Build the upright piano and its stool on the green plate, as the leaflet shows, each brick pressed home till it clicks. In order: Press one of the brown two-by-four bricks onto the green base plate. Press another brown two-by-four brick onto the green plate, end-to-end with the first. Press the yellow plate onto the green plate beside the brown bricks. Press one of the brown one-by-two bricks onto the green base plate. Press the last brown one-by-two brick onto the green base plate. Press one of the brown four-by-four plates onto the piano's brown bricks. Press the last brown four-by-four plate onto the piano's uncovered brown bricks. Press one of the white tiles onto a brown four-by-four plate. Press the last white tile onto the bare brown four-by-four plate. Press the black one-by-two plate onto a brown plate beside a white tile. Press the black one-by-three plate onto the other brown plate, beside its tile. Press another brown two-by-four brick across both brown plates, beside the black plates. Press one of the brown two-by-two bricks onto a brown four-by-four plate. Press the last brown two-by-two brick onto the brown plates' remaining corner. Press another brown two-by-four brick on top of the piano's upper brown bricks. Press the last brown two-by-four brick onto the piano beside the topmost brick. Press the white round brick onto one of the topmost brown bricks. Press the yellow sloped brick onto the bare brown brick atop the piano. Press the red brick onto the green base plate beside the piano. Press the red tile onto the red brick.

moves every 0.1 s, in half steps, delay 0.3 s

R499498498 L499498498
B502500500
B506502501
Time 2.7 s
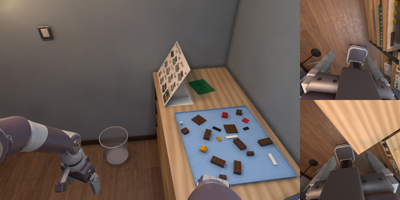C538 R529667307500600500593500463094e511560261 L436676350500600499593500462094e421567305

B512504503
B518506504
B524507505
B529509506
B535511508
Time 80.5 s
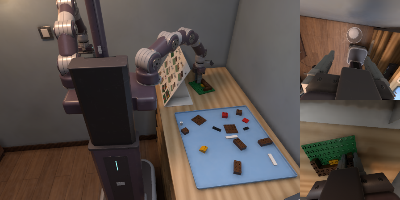C538 R579718579500600499466501594024e545616539 L387676581500600499600500503094e391568534

R504468416500526500513
R507480398500532500500
R507486396500534500525
R506490394499534502500
R504492395499532502517
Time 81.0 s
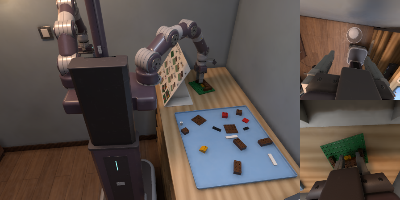C538 R580709567500600500479500598037e546603534 L387676581500600499600500503094e392568534

R502494395498532499500
R500494392498534499500
R498494392498536499500
R494496393498536499500
R485498396498536501500
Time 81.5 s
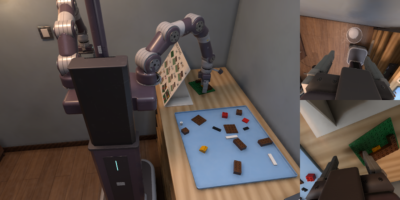C538 R582708539500600501510499599078e551592519 L387676581500600499600500503094e391568534

R478500399498536501500
R470500403498536499500
R465502406498536499500
R460504404498536499500
R459504406500534500500
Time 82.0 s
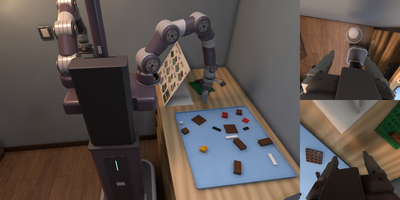C538 R579707511500600501543500590078e554586503 L387676581500600499600500503094e391568534

R461504415499532502500
R465504424498530501500
R472506436498524499500
R476506450500518500500
R484510467500512500500
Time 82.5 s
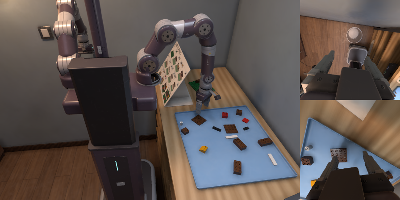C538 R569709487500600501569500572078e554583486 L387676581500600499600500503094e392568534

R491512481500508500500
R492508490
hold
hold
hold
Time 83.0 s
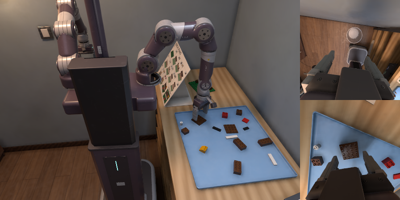C538 R565711477500600500578500562078e554585477 L387676581500600499600500503094e392568534

hold
R498516499
R501534498500498500500
R501536498e504538499 Le499500502
R501530498e496532499 Le499500504
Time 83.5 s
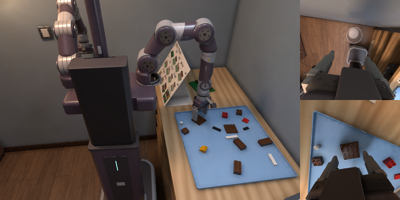C538 R565712477500600500578500562078e554585477 L387676581500600499600500503094e392568534

R498516499
hold
hold
hold
R499498498501500498460
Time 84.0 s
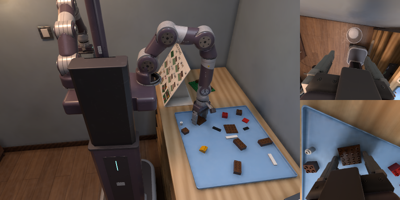C538 R565720477499600500578500563078e556593477 L387676581500600499600500503094e391568534

R499498498500500500460
R498498499500500500460
R498498499500500500490
R498498499500500500490
R498498499500500500490
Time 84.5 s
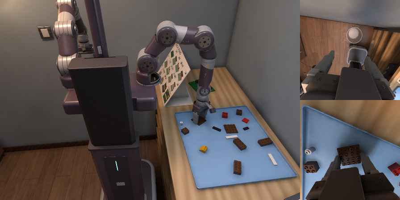C538 R565720477500600500578500563063e555593477 L387676581500600499600500503094e391568534

hold
hold
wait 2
R505478505e502480507 Le500502500
R516460519500502500500e512462518 Le501502498
R531460546500504500500e523464539 Le501500496
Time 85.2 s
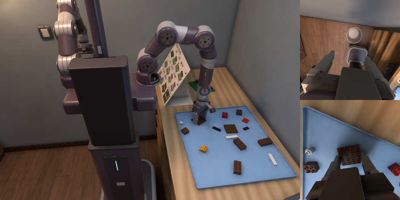C538 R565720477500600500578500563063e556593477 L387676581500600499600500503094e391568534

R546472568500506500500
R555480581500508500500
R557482586500510500500
R552484591502510501500
R548488592502510501500
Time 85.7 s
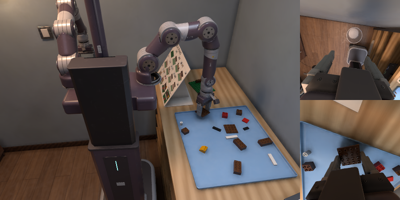C538 R573712489500600500580500560063e559586485 L387676581500600499600500503094e392568534

R538490595502512499500
R531492600502512499500
R522494601502512499500
R516494602502512501500
R512494603502512501500
